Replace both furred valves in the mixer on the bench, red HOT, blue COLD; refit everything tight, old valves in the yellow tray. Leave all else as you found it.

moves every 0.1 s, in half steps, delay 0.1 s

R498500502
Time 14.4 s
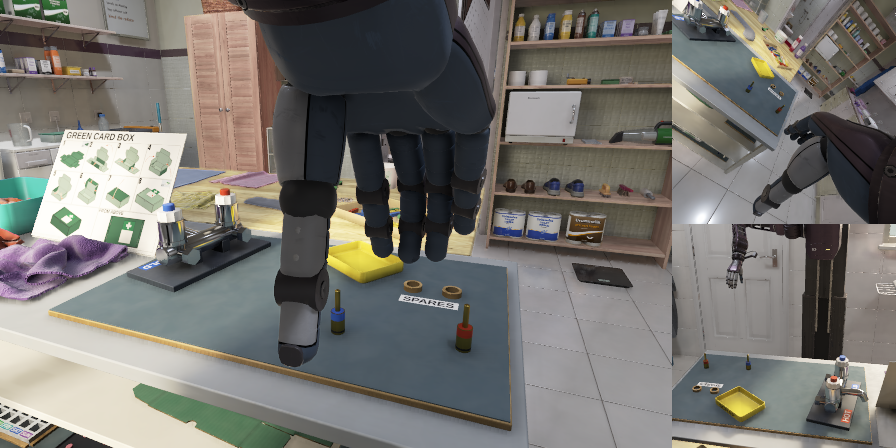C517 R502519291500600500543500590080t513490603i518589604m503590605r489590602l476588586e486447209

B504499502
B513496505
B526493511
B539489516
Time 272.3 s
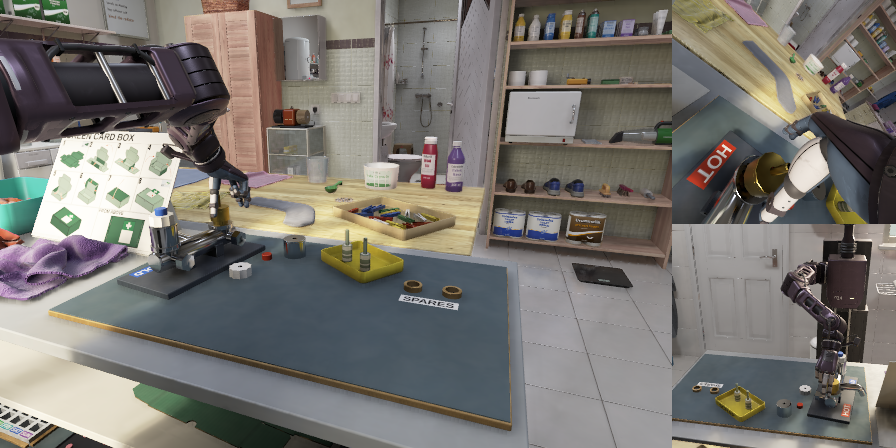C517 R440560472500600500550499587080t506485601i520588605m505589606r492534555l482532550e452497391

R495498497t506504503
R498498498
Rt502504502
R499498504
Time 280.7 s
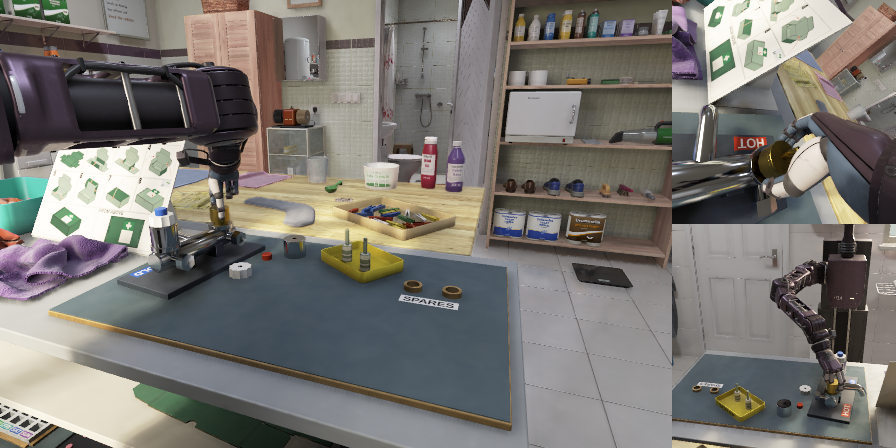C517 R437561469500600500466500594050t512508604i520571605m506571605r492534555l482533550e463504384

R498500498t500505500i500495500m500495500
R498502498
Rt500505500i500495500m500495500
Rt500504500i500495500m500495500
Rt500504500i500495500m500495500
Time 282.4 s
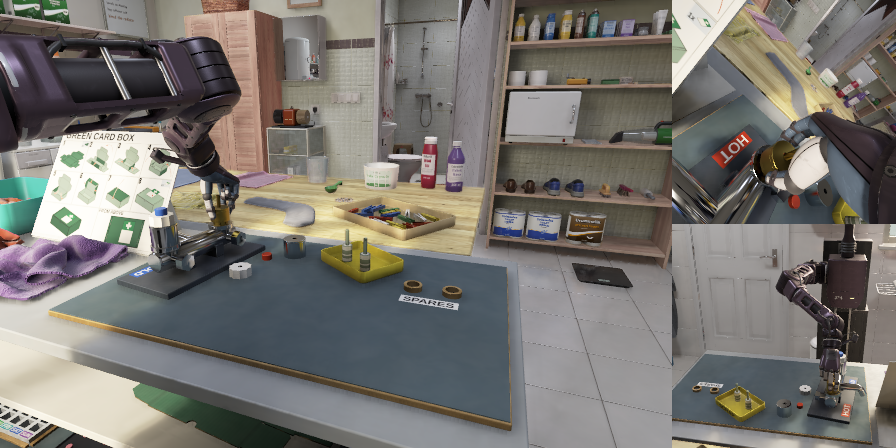C517 R437561469500600500534500594033t512517604i521562605m504562605r492534550l482533545e457496388

R500498498500514500500e489494506
R500498498500538500500r500501498l500501499
R498498498500560500500
R498498498500568500500
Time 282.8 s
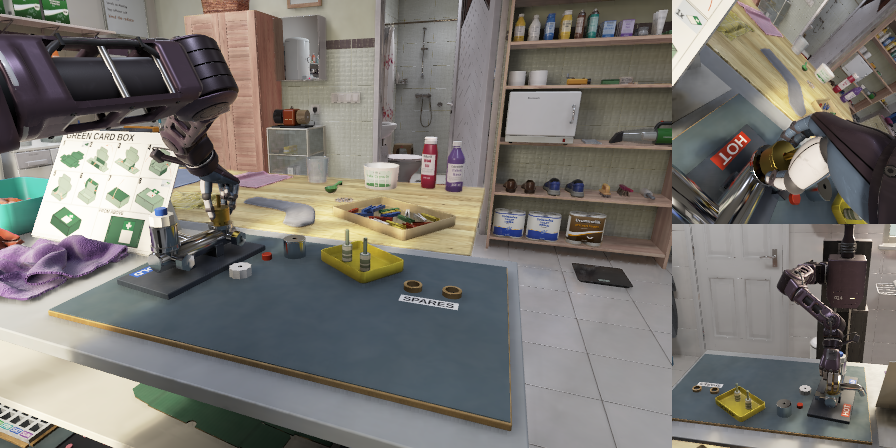C517 R437561469500600500543500590033t513516604i521562605m504562605r492534548l482534543e455495389

R500498498500572498500
R500498498500570498500e434508529
R498498498500556498500r499501500l500501500
R498498498502532500500
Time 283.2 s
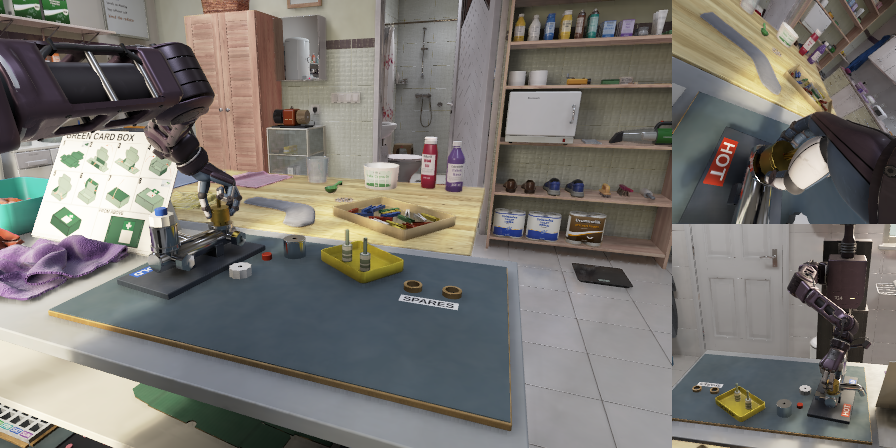C517 R437561469500600499582500557033t513516604i520562605m504562605r492535547l482534543e442497395

hold
hold
hold
R500496498t501520495i499490498m501490497
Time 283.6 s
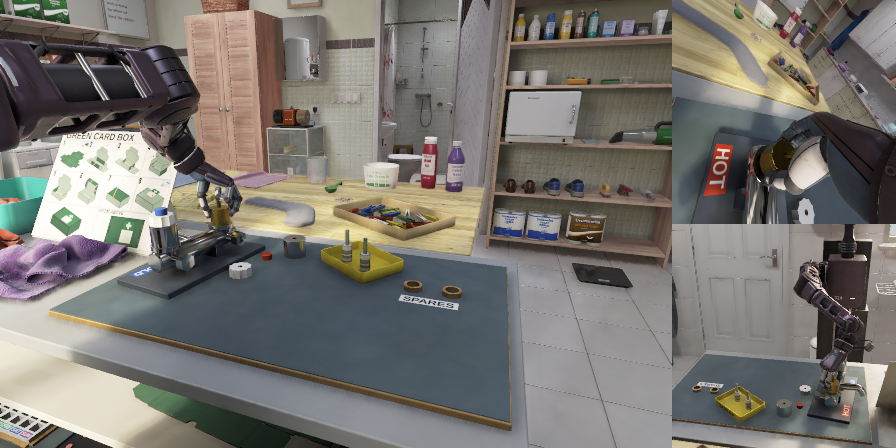C517 R437561469500600500587500550033t513516604i520562605m504562605r491536547l482535543e441498396

Rt500499500i500499500m500499500
Rt500498500i500502500m500502500
Rt500497500i500504500m499504500
Rt500490499i500511500m500510500r500500501l500500501
R498498498500494498500r500499504l501498504
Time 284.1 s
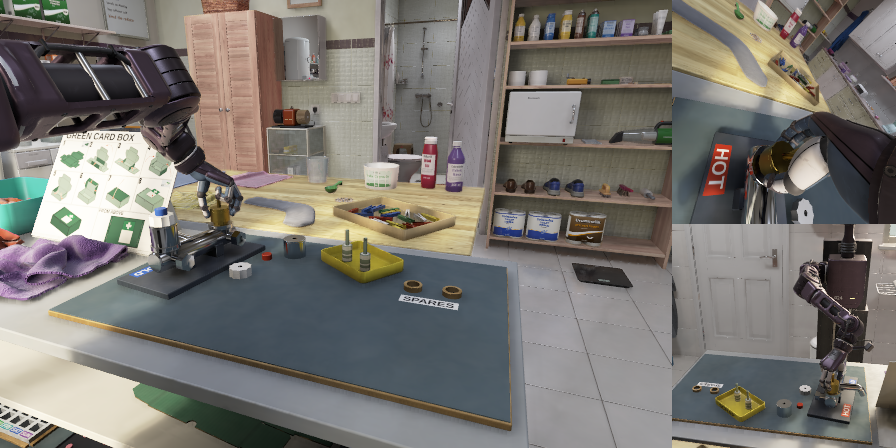C517 R437561469500600500587500550040t513512605i521565605m504566605r491536548l482535543e441497396

R498498498500460500500t500495500i499504500m501504500r500499503l500499503
R498498498500424500500t500501501i499499500r501498503l501498504
R500498498500400500500r501498503l500499503
R500498498500394500500t500502500l501499503e574492462
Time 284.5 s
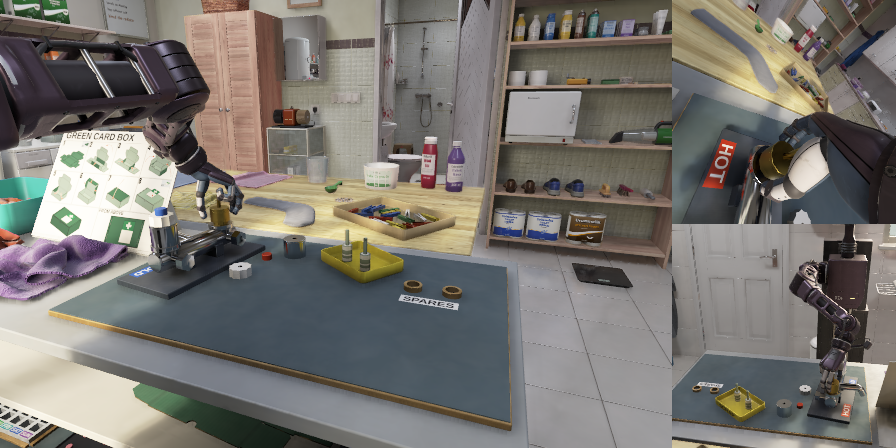C517 R437561469500600500573500568054t513505604i520572605m505572606r491534551l482534546e447496393

R498498498500394500500m500499500r500500502
R496498499500396502500
R496500499500400502500l500500501
R498498500500406502500t500501500i500499500m500499500r500501502
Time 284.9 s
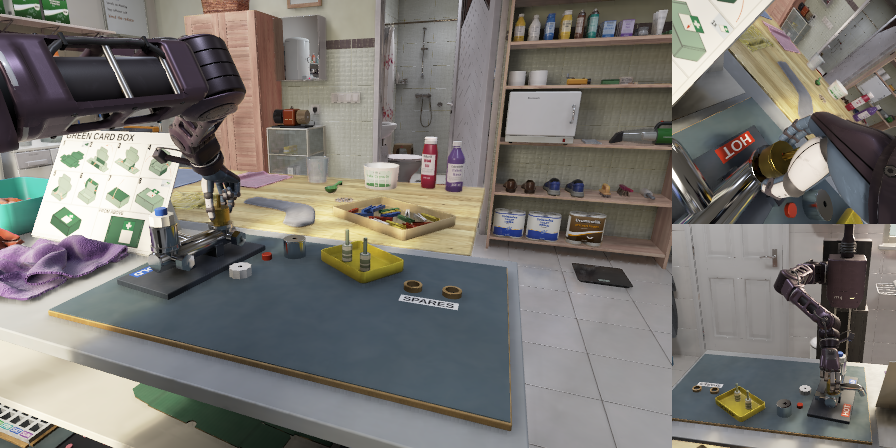C517 R437561469500600499505501600051t513507604i520571605m505571606r492533554l482533549e461498385

R500500500502430500500t500505500i500495500m500495500
R500500498502462500500
R498502498t500505500i500495500m500495500
Rt500504500i500495500m500494500
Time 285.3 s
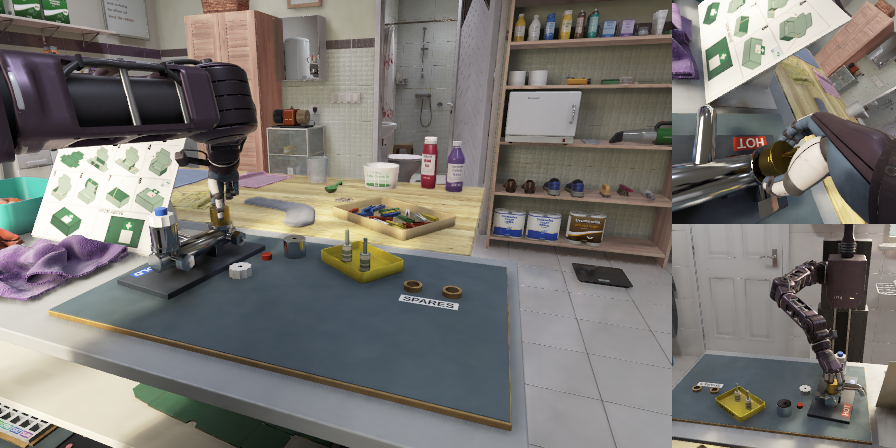C517 R437561469500600500467500594044t513511604i520567605m505567606r492534556l482533550e463503384

Rt500504500i500495500m500494500
Rt500504500i500499500m500499500
R498498498500516500500t500508499i500496499m500496498r500500499
R497498496500542500500t502522495i499489498m500489496r500500498l500500498e495464505
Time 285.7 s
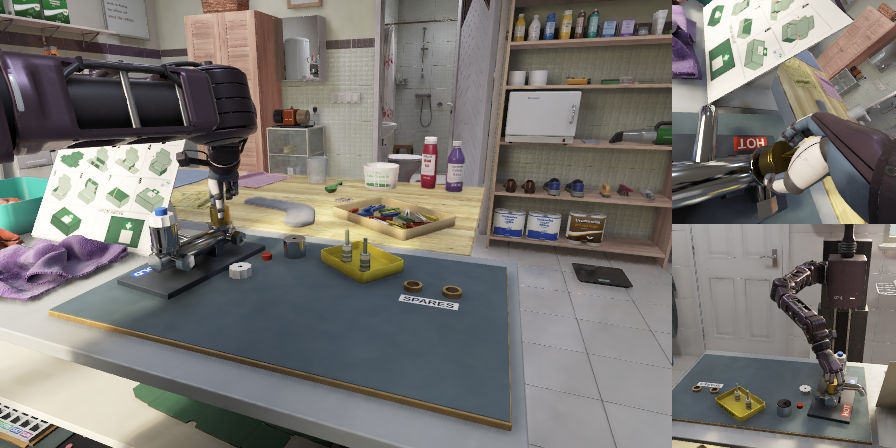C517 R437561469500600500466500594037t513514605i520564606m505563606r492534556l482533550e463504384

R498498498500562500500t504534488i498482495m500482493r500500497
R498498498500570498500t504536486i498481495m500481493l501500498
R498498498500570500500t505537485i498479494m500480492r500500498l501501498
R498498498500572500500m499480493r500500498
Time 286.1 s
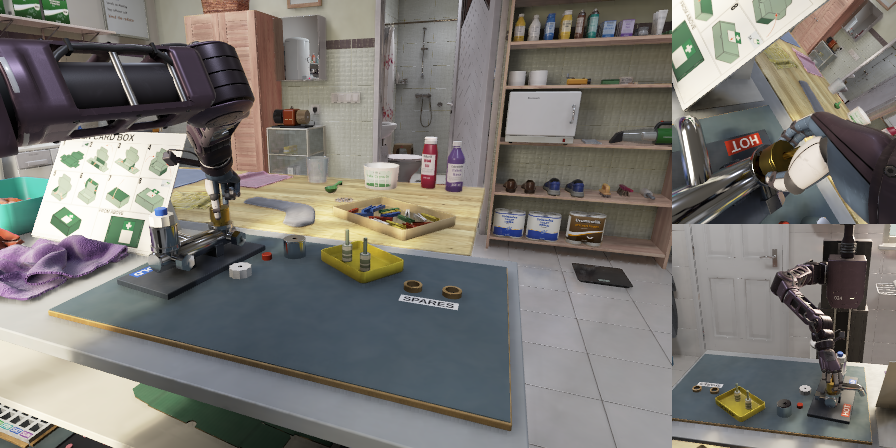C517 R437561469500600500498500600033t512517604i520563605m505562605r492534553l482533548e461497386

R498498498500556500500r500500498l500500498
Rr499500498l500500498
hold
Rr500500498l500500498
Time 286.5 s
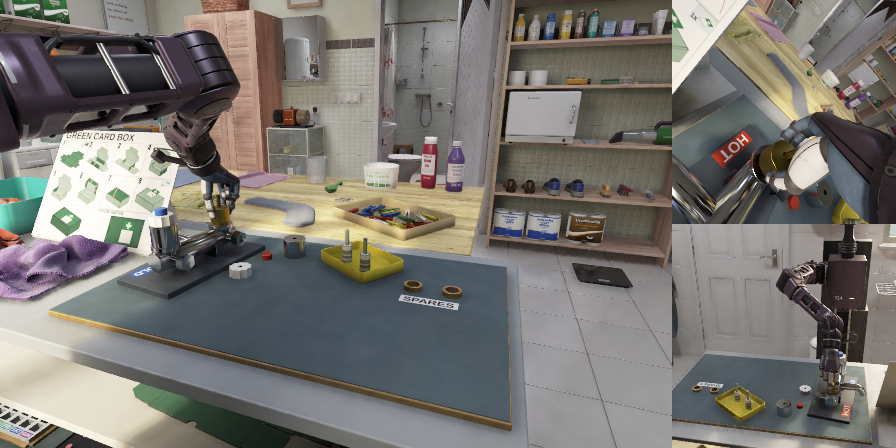C517 R437561469500600500534500594033t512517604i521562605m504562605r492534551l482533545e456494388

hold
R498498498500506500500
R498498498500530500500r500501498l500501499
R498498500500554500500
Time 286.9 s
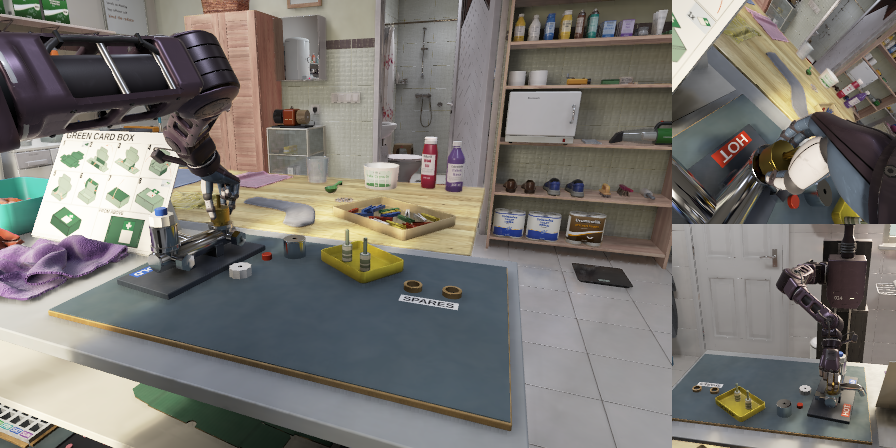C517 R437561469500600500536500593033t513517604i521562605m504562605r492534549l482533544e455494389

R496498501500566500500e458516524
R498498498502570500500
R498498498500570500500e442512527
R498498498500566498500r499501499l500501499
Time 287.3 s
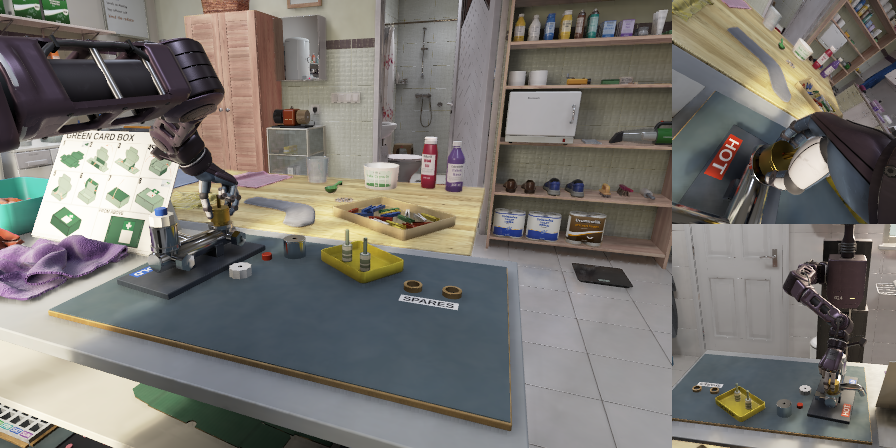C517 R437561469499600500567501574033t513516604i521562605m504561605r492535547l482534543e450496392

R496498499500542498500
hold
R498498498
R498498498500500500500
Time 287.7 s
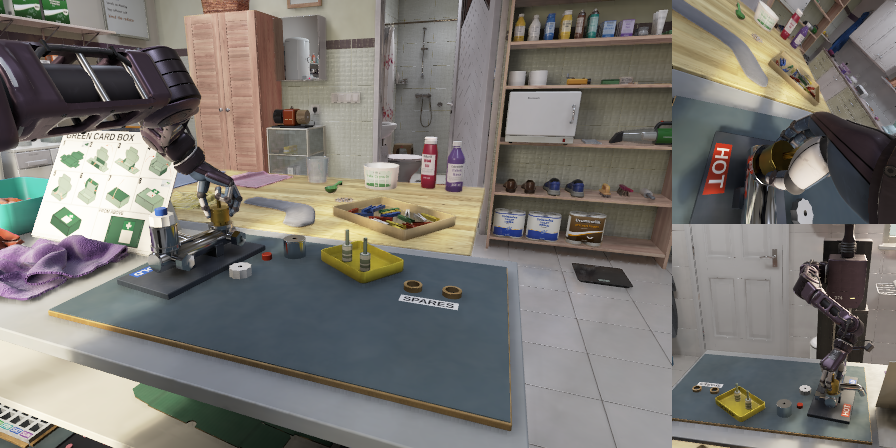C517 R437561469500600500587500550033t513517604i521562605m504562605r491535547l482535542e441498396

hold
Rt505535487r500501500
Rt502518496i498490498m501491497
R498496498t500499500i500501500m500500501r500499500
Rt500498500i500502500m500502500r500499500
Rt500496500i500504500m499504500
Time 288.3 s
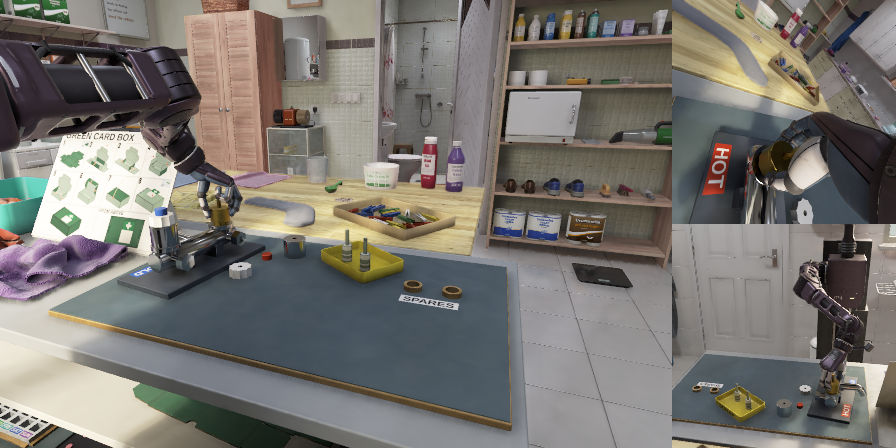C517 R437561469500600500587500550037t513514605i521564605m504563606r491535547l482535542e441498396

Rt500489499i500510500m500510499r500500501l500499502
Rt500491499i499510500m501510499r500499505l500498504
R498498498500476500500t500496500i499503500m501504500r500499504l500499503
R498498500500438500500t500501500m501499500l501498503
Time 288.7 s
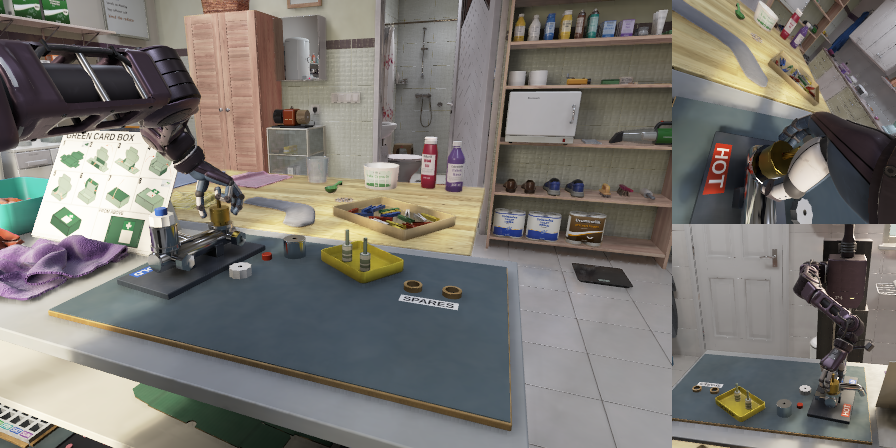C517 R437561469500600500586500551055t512506604i521573605m504573605r491534550l481534545e441498396

R500498498500408500500r500501503l501499504e575480467
R502498498500396500500t500502500
R499498496500394500500r500501503
R498498498500394502500r500500502e559510466
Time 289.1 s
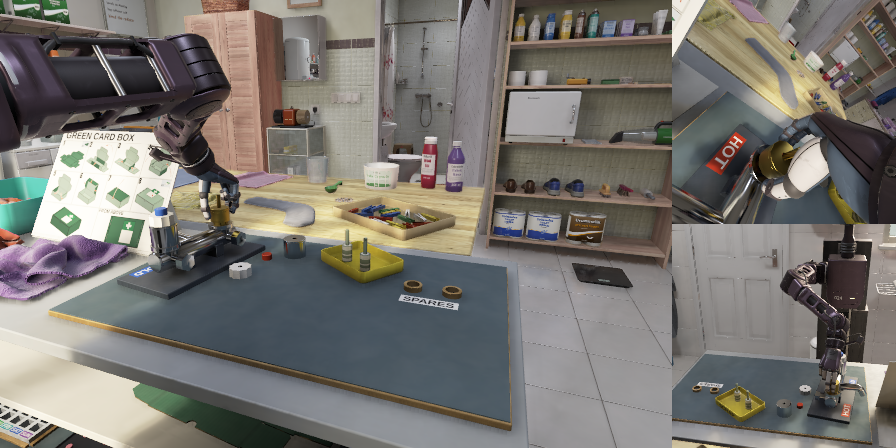C517 R437561469500600499544500590051t512507604i520571605m505571605r492535553l482532549e453495390

R498500498500398502500l500500501
R498498500502404502500r500499501
R498498500502420500500t500506500i500495500m500495500
R498500500502450500500
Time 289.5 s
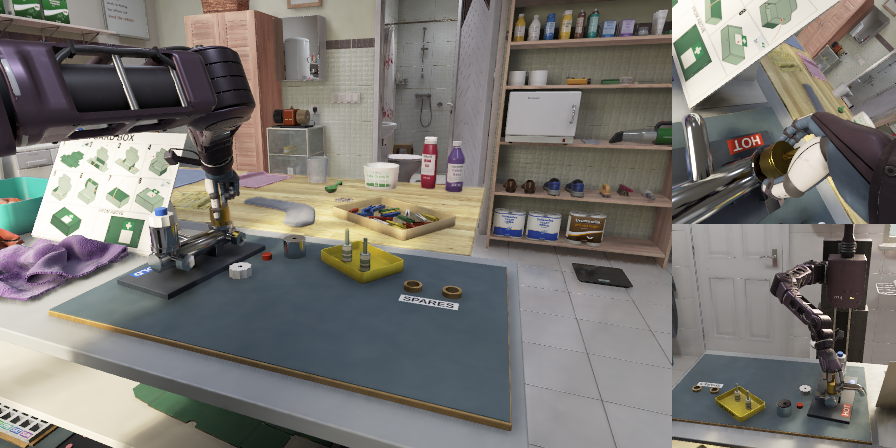C517 R437561469500600500475500597048t513509604i520570605m505570605r492534555l482532550e463501385

R498500500500478500500i500495500m500495500
R498500498t500504500i500495500m500495500
Rt500504500i500495500m500495500
Rt500499500i500495500m500495500
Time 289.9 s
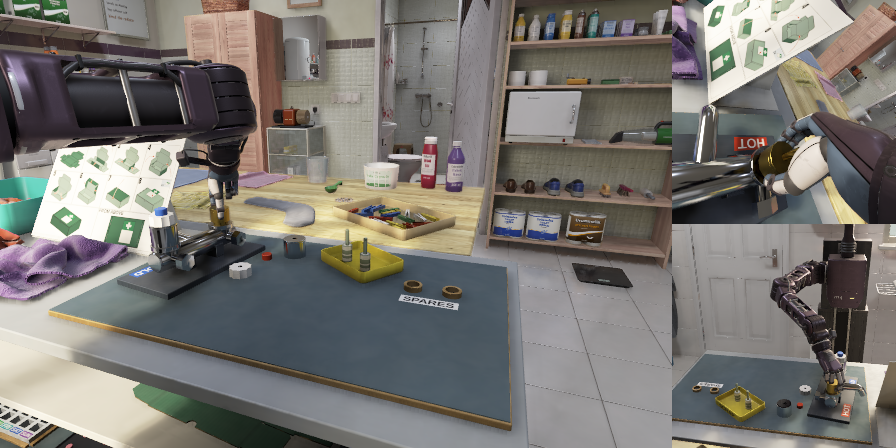C517 R437561469500600500466500594037t512514604i520564605m505564606r492534555l482532550e463503385

R498500498500508500500t500502500i500498500m500498500
R498500498500532500500t501518496i499492498m500492497r500500498l500501498
R498500498500554500500t503533490i498485496m500486494l501500498
R498498498500566498500t505538486i498482495m500482493r500500497l501500498e481452510
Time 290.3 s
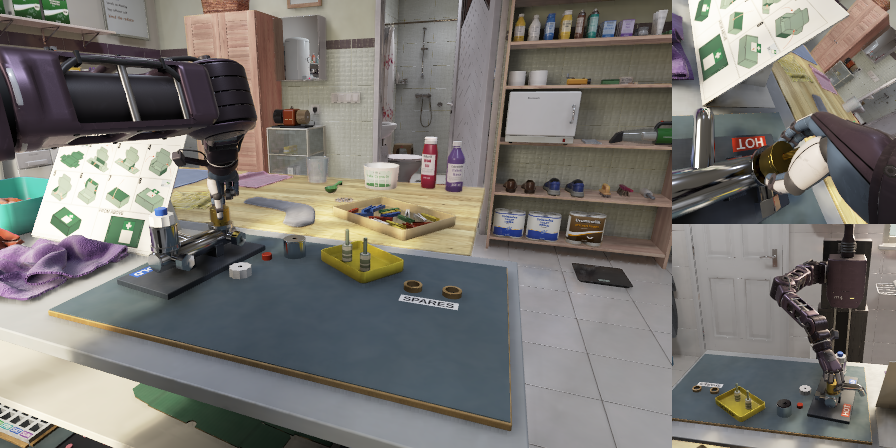C517 R437561469500600500478500597035t512515604i520562605m505562605r492534554l482533549e463502385

R498498498500570498500t505536487i498482495l501500498
R498498498500572500500t506537486i497480494m499481493r500500498
R498498498502566500500r500500498l500500498
R498498498502540500500r500500498l500500498
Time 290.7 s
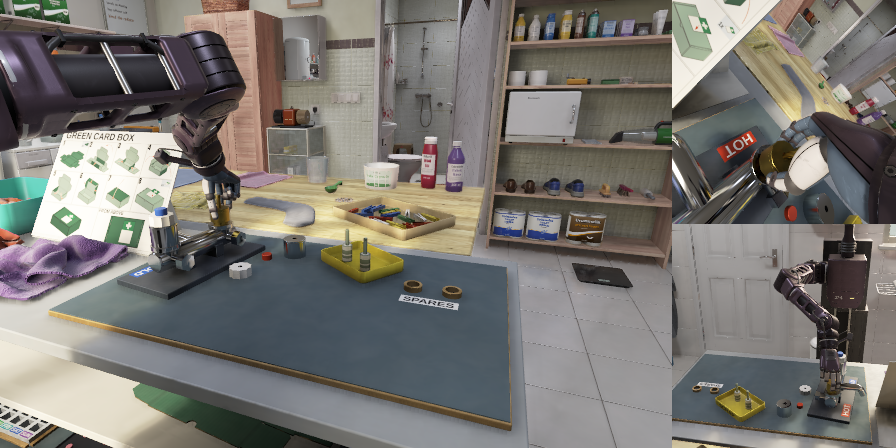C517 R437561469500600500522500597033t511516604i520562605m505562605r492534552l483533547e459495387

hold
R498498498500504500500r500500498l500501498
hold
hold
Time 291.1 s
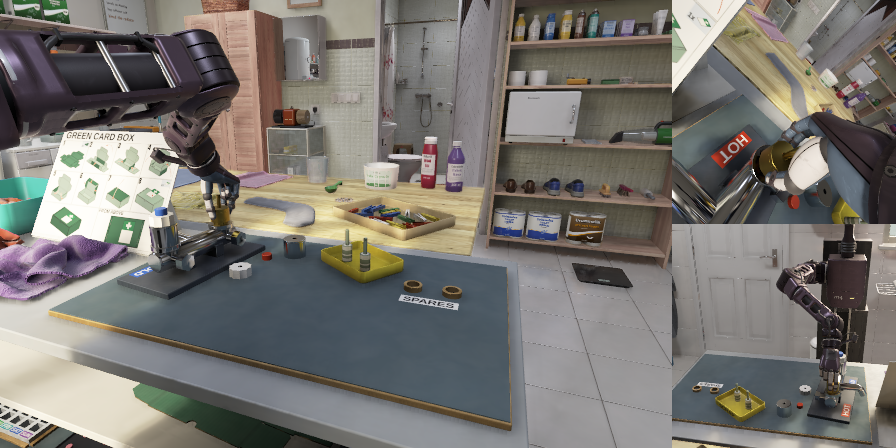C517 R437561469500600500534500594033t512516604i520562605m504562605r492534549l482533544e456494388

R498498498500526500500t505537485r500501498l500501499
R498498498500550500500
R498498498500568500500e458514524
R498498498500570500500
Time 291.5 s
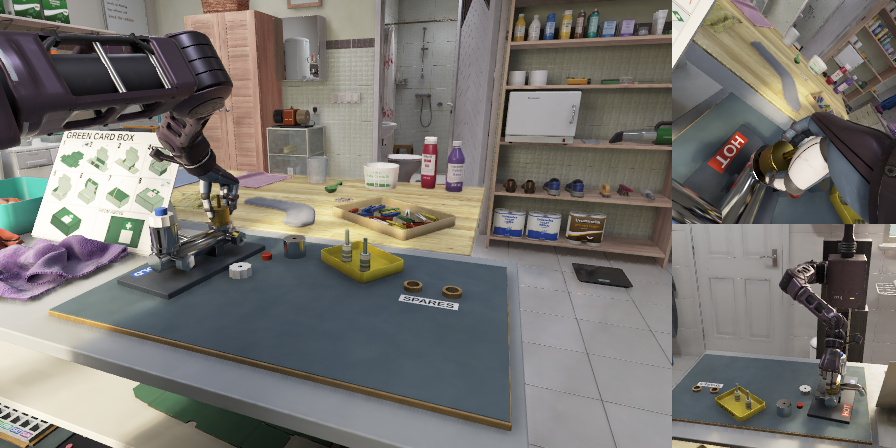C517 R437561469500600500553500585033t513516604i520562605m504562605r492535547l482535543e454494390

R498498498500570500500
R498498498500566498500r500501499e436510526
R498498498500544498500
hold
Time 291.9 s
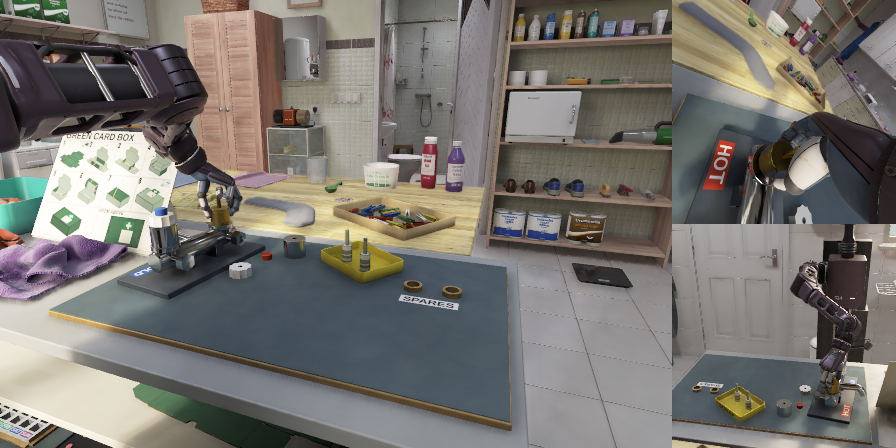C517 R437561469500600500584501554033t513516604i520562605m504562605r492535547l482535543e444497395

R498498498502504500500
hold
hold
hold
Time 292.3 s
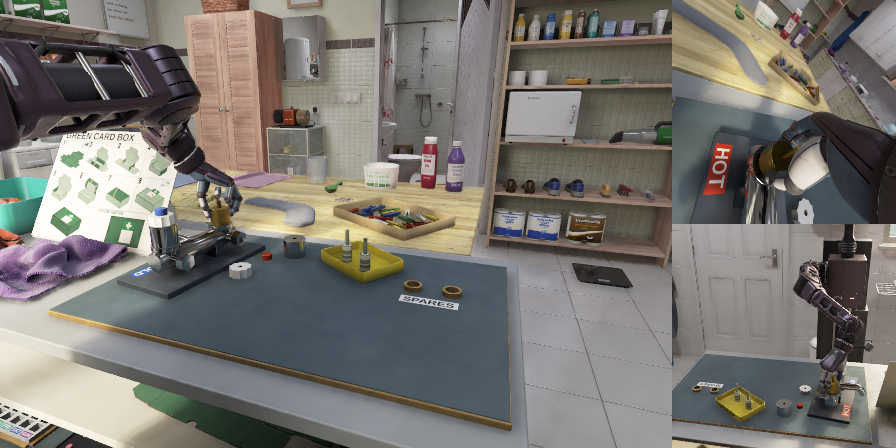C517 R437561469500600500587500550033t513516604i520562605m504562605r492536547l482535543e441497396

Rt502520495i499489498m500490497
R498496498t501500500i500499500m500499500
Rt500498500i500502500m500502500
Rt500496500i500504500m500504500
Rt500490500i500510500m500509500r500500501l500500501
R498498498500494500500t500492500m501509500r500499505l500499503
R498498498500462500500t500496500i500503500m501504500r500499504
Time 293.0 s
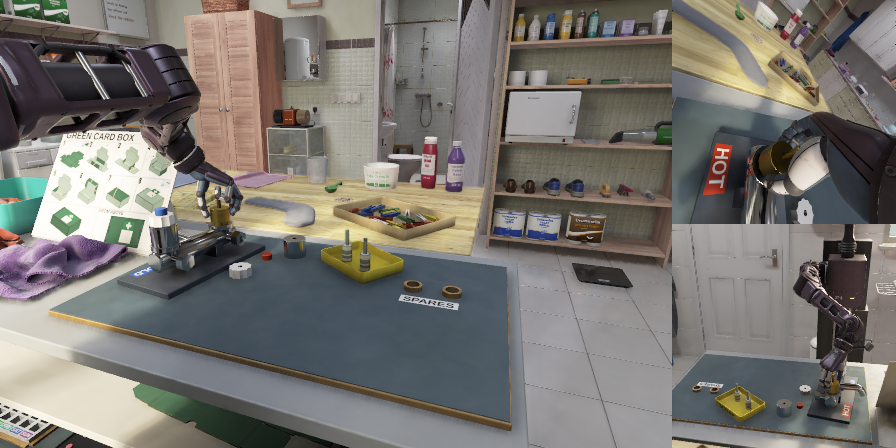C517 R437561469500600500586500550049t513508605i520570606m504569605r492535547l482535544e442497395

R500498500500426500500t500501500l501499504
R500498498500400500500r500498503l501499503e579484465
R500498498500394500500l501499503
R497500496500392500500r500499503
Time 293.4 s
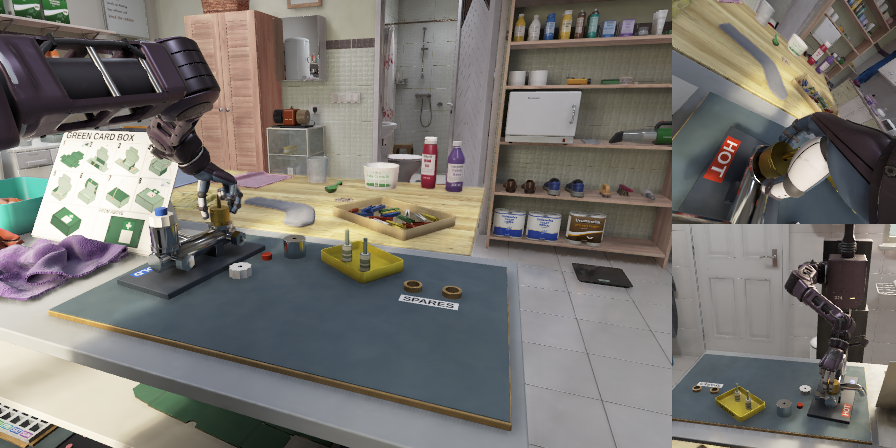C517 R437561469500600500553500585051t513507605i520571605m505571605r492533552l482533548e454495390

R498498498500396500500
R498500498500400500500l500500501
R498498500500408502500t500501500i500499500m500499500r500501501
R498500500502430502500t500505500i500495500m500495500
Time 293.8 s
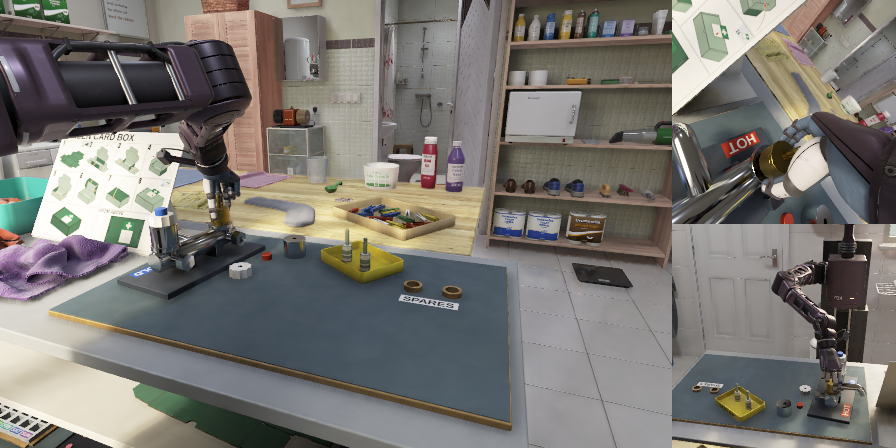C517 R437561469501600499496501600051t513507605i520571605m505571605r492533554l482532550e462498385

hold
R498502498502488500500t500505500i500495500m500495500
R498500498t500504500i500495500m500495500
Rt500504500i500495500m500495500
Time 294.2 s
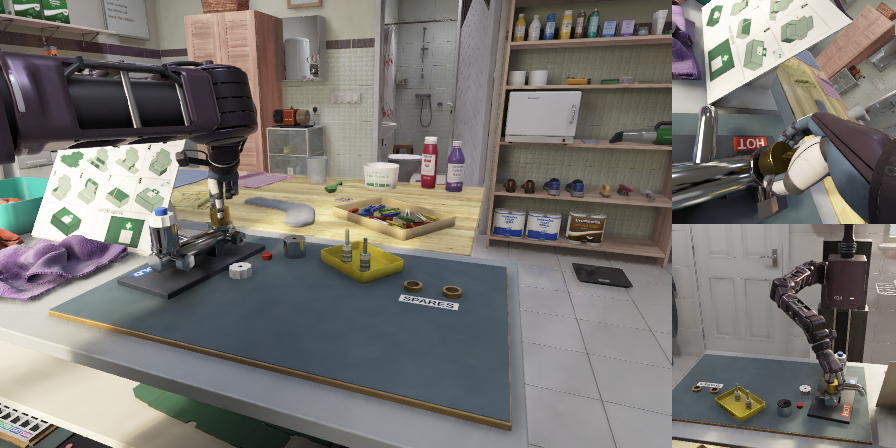C517 R437561469500600500466500594040t513513605i520565606m505566605r492534555l482533550e463504384

Rt500504500i500495500m500495500
R498500498500516498500t500507499i500496499m500496499e498482502
R498500498500540498500t501522495i499489498m500490497r500500498l500500498
R498498498500562498500t503535487i498483495m500484493
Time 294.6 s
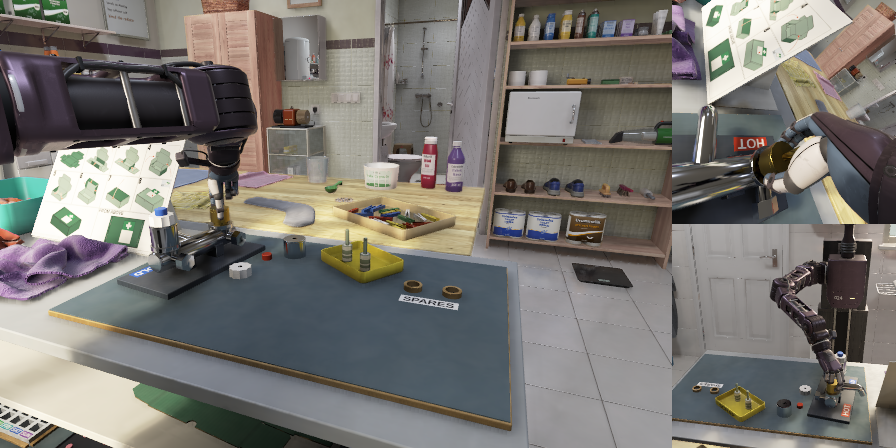C517 R437561469500600500469500595036t513514605i520562606m505563606r492534555l482533550e463503384

R498498498500570500500t504537486i498481495m499482493r500500497l501500498e480458510
R500498498500572500500t505537485i497480494m499480492l501500498
R500498498500572500500i497480494r500500498
R500498500500556500500m500479492r500500498l500500498
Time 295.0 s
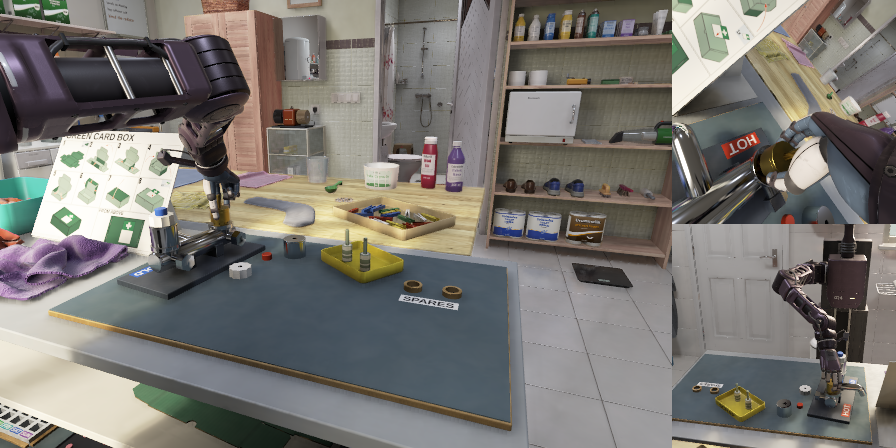C517 R437561469500600500510500600033t511517604i521561605m505563605r492534552l483533548e460495386

Rt507537485r500500498l500500498
R502498498500510500500
Rt510538484r499500498l500501498
hold
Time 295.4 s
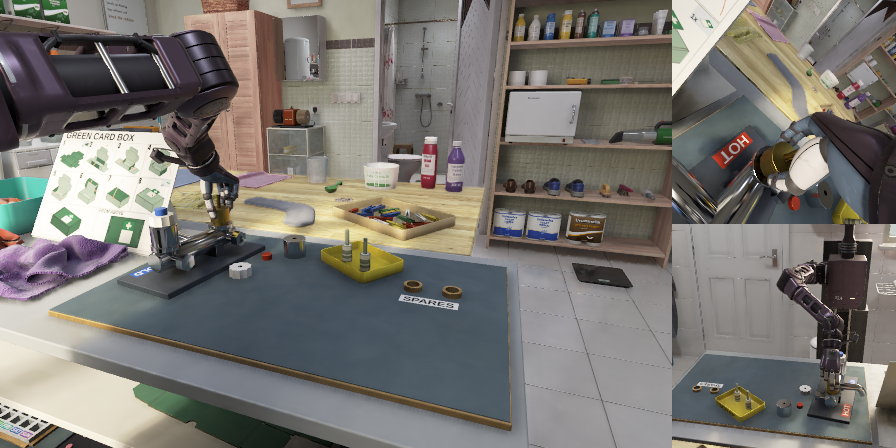C517 R437561469500600500533500594033t509516604i521560605m507563605r492534550l483533545e456494388

R500498498500506500500
R500498498500526500500t510537484r500501499l500501499
R500498498500548500500
R500498498500562500500
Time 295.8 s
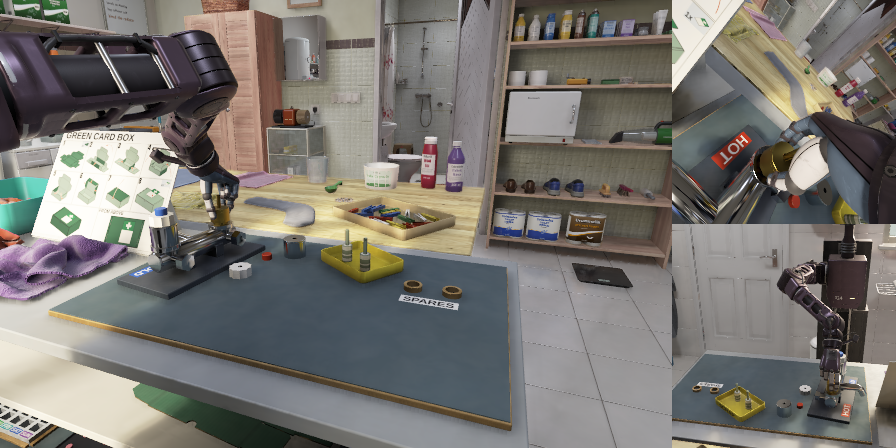C517 R437561469500600500542500591033t510516604i521561605m507563605r492534548l482534544e454494390

R499498496500560500500t511538484r500501499l500501499
R499498496500540500500
R501498496500520500500t514538484r500501499
hold
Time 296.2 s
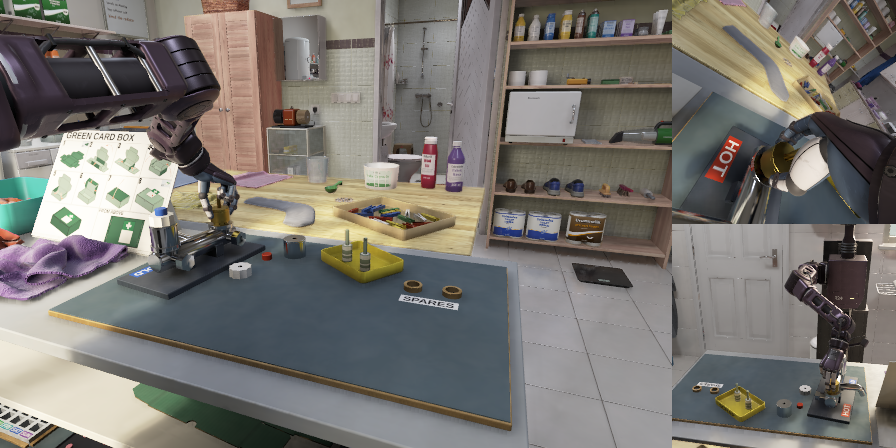C517 R437561469500600500568500573032t507517604i522560605m508563605r492535547l482535543e448495393

Rt517538484m497478491r500501500
Rt516537485
Rt509519496i498491498m498489497
R501496496t499500500i500501500m501500500r500499500
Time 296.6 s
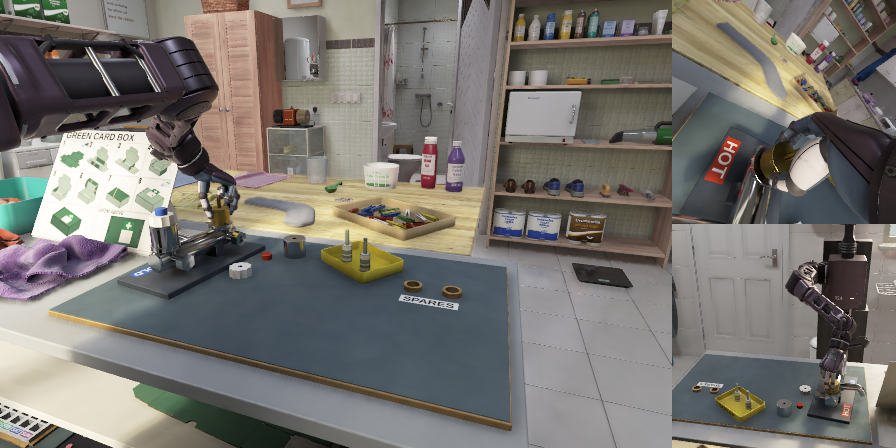C517 R437561469500600500569500573033t508516604i522560605m507563605r492536547l482535543e448495393

Rt499498500i500502500m501502500
Rt500496500i499504500m500504500
Rt502489499i499511499m499511499r500500501l500499502
Rt504490500i499511500m498508500r500499503l500499503
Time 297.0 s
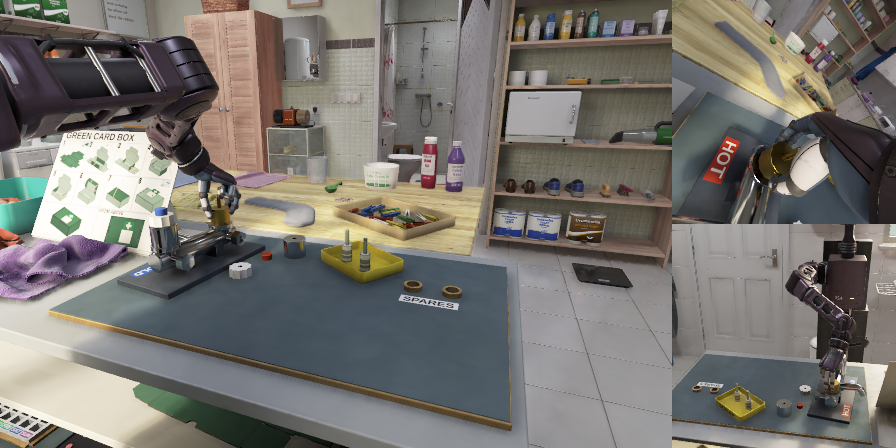C517 R438561469500600500570500572040t507512604i522564605m508567606r492535547l482535543e449495392

R496500499500474500500t504495500i498506500m498502500r500499506l501498505
R494500499500436500500t504501500i498500500l500500503
R498498498500404500500t502503500l500500503
R500498498500392502500r500500502
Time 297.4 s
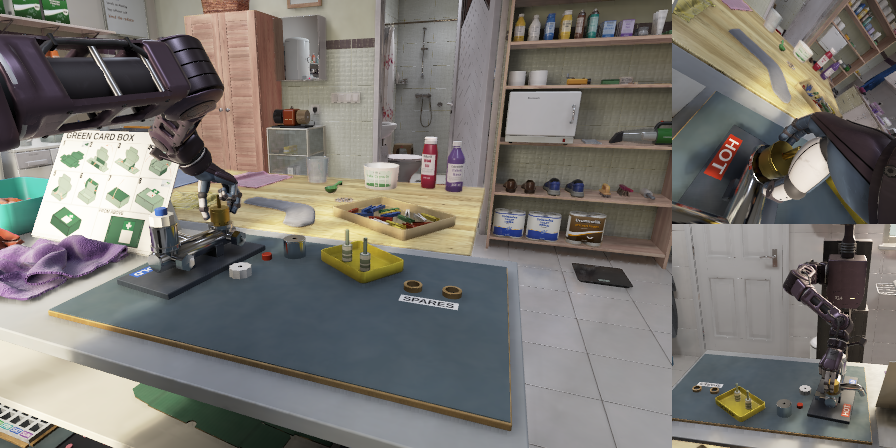C517 R437561469500600500550500587053t512506604i520572605m506572606r492534553l482534547e455495389

R500498498500394502500
R498498500500402500500r500500502l501499502
R496498501502416500500t501506501i500494501m499495500
R496500501502446502500
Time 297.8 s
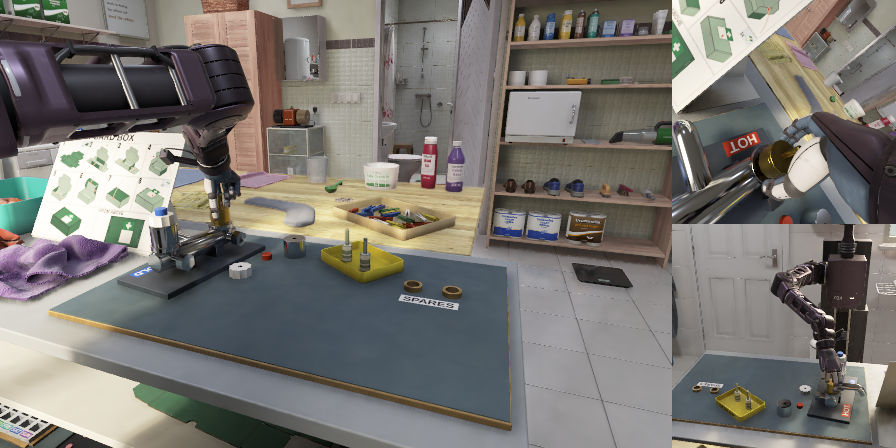C517 R437561469500600499485501599051t512508604i520571605m506571606r492534555l482533550e463501385

Ri500495500m500495500
Rt500504500i500494500m500495500
R498500498500500498500t500504500i500494500m500495500
R498500498t500499500i500494500m500494500
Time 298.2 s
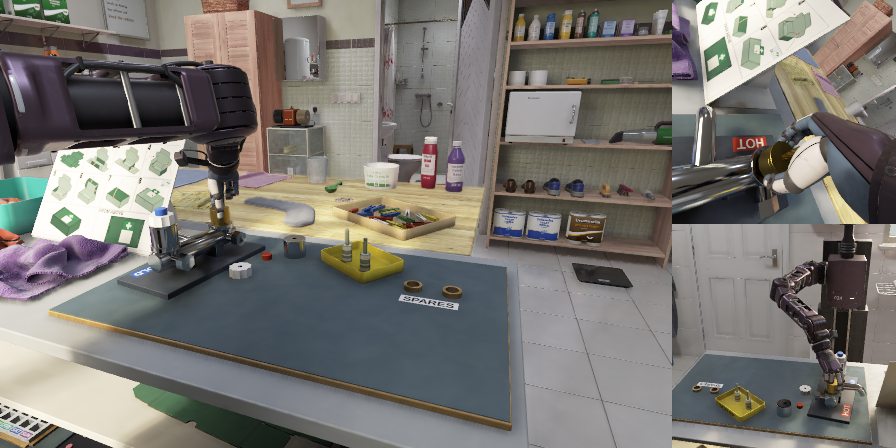C517 R437561469499600500469500595039t513513605i520564606m505565606r492534555l482533550e463503384

R498500498500504498500t500501499i500497499m500499499
R497500496500520500500t502521495i499489497m500491497r500500499l500500499
R499500496500538500500t504539486i498481494m499483493r500500497l500500498e495470505
R500498498500550500500t506546478i497475491m499478490
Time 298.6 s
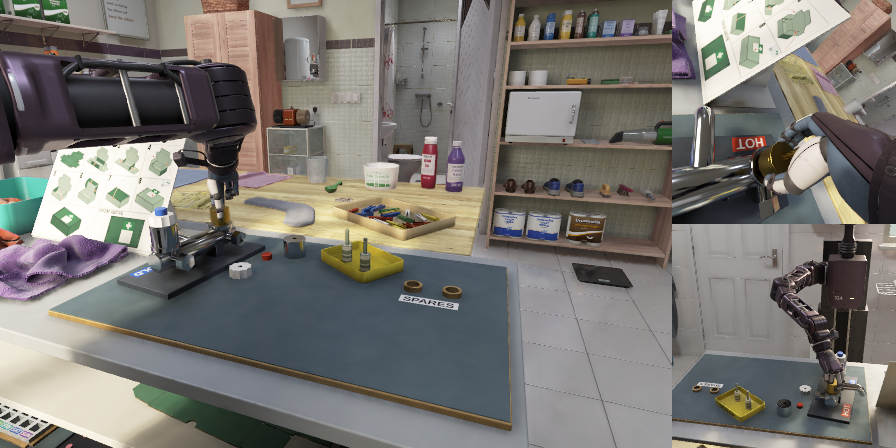C517 R437561469500600500473500596035t512514604i520562605m505562605r492534555l482533550e463503384

R498498498500554500500t508544479m499477490l501500498
R500498500500556500500t511544478i495474491m499475490r500500498l501500498
R502496500500552500500t515544478r500500498
R504496499500534498500t519544478r500500498l500500498
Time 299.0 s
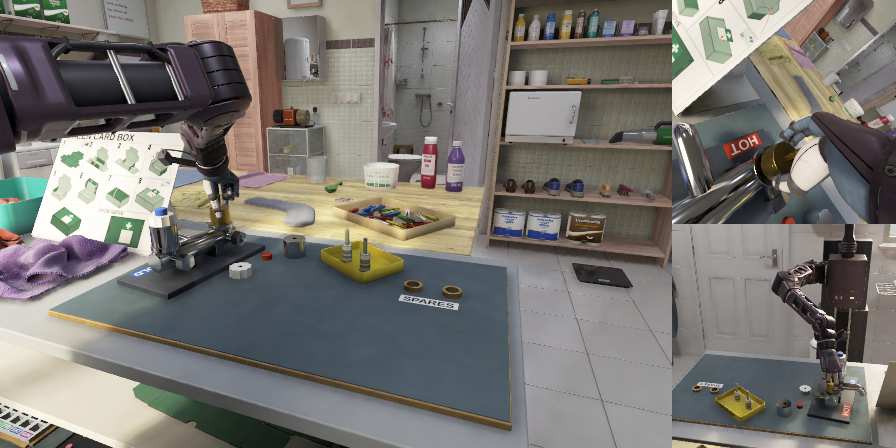C517 R436561469499600500510500600031t501517603i520559605m505563605r492534552l483533547e460496387

Rt522545477m499475489r500500498l500500498
hold
Rt524546476r500500498l500500498
Rt524545477i498478492m499476490
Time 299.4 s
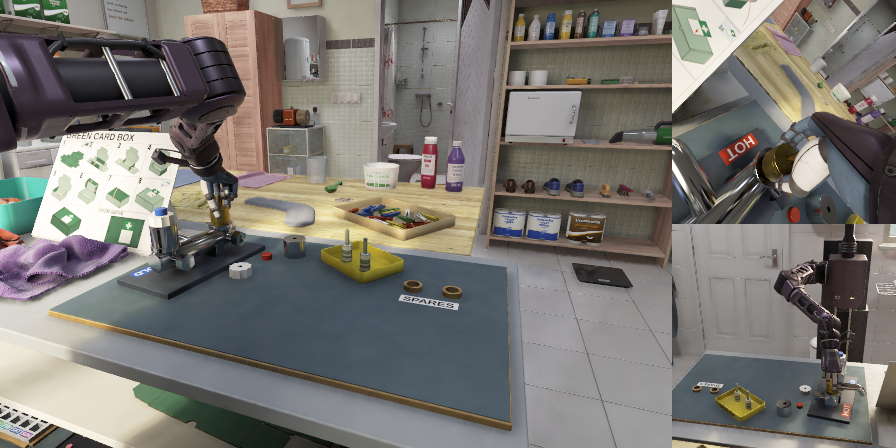C517 R436561469500600500518500598031t500517603i519559605m505562605r492534550l483533545e459496387

R507496497t514524495i499489497m500488496l500501500
Rt499500500i499500500m501500500r500500501l500500501
Rt499498499i499502500m500502500
R506496497t499496499i499504500m499504500
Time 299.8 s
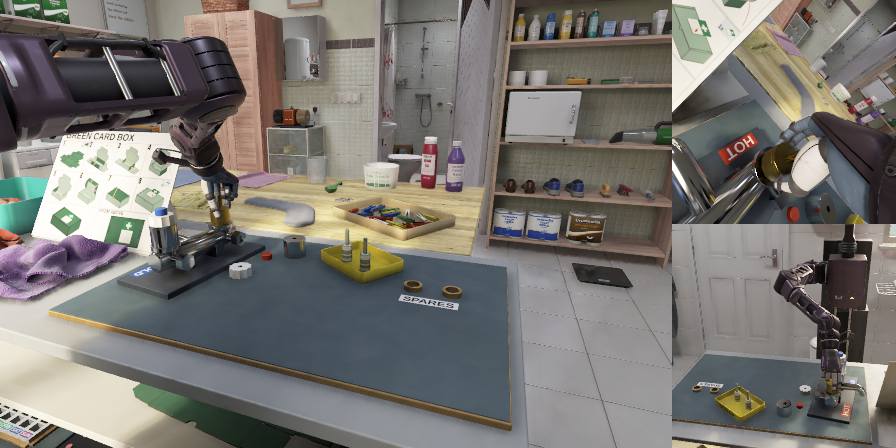C517 R436561469500600500519500598033t500516603i521560605m506564605r492534549l482533544e459496387

R504486497t504487500i499511500m499511500r500500502l500500501
R502472498t508488501i499514499m500513499l500500503
R498456498500502500500t510493502i499512500m500506500e499470496
R496446499t508498501i500504500m501500500r500500502l500500503
